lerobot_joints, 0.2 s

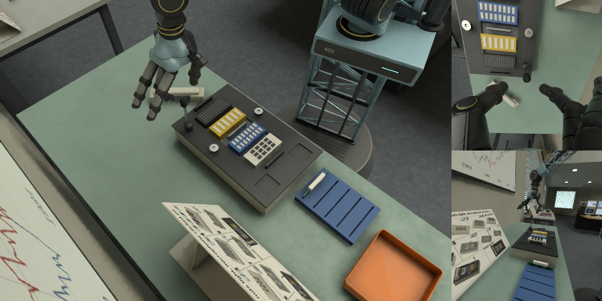R joints 20 25 -14 97 7 56 -23, 641 -338 257, 4 -2 -100, 97 -22 4, 62, tips 0 -50 176, 30 125 157, 0 36 178, -30 125 157. Torso joints 480. Base. Camera 1115 100 899, -46 -30 -84, -50 87 -3
{"j1.pos": 19.9, "j2.pos": 24.8, "j3.pos": -13.7, "j4.pos": 97.2, "j5.pos": 7.4, "j6.pos": 56.5, "j7.pos": -23.5, "grip.pos": 41, "thumb_x.pos": 0.0, "thumb_y.pos": -49.6, "thumb_z.pos": 175.9, "index_x.pos": 30.3, "index_y.pos": 124.7, "index_z.pos": 156.6, "middle_x.pos": 0.0, "middle_y.pos": 35.8, "middle_z.pos": 178.1, "ring_x.pos": -30.3, "ring_y.pos": 124.7, "ring_z.pos": 156.7, "t1.pos": 480.0, "forward.pos": 0.0, "left.pos": 0.0, "turn_left.pos": 0.0}

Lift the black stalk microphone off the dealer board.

{"j1.pos": 19.9, "j2.pos": 24.9, "j3.pos": -13.6, "j4.pos": 97.5, "j5.pos": 7.6, "j6.pos": 56.0, "j7.pos": -23.5, "grip.pos": 33, "thumb_x.pos": 0.0, "thumb_y.pos": -37.6, "thumb_z.pos": 175.9, "index_x.pos": 30.3, "index_y.pos": 124.8, "index_z.pos": 156.5, "middle_x.pos": 0.0, "middle_y.pos": 34.0, "middle_z.pos": 178.1, "ring_x.pos": -30.3, "ring_y.pos": 124.9, "ring_z.pos": 156.4, "t1.pos": 480.0, "forward.pos": 0.1, "left.pos": 0.0, "turn_left.pos": 0.0}
